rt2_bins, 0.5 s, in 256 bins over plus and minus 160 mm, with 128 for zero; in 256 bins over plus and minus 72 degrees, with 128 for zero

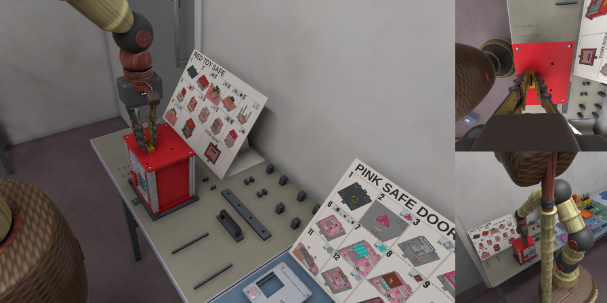R 436 63 1008, 0 0 -100, 100 0 0, 17. Base. Camera 207 -564 1514, 48 60 -63, 81 -58 7

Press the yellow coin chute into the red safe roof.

0 128 128 122 128 128 128 255 128 128 128
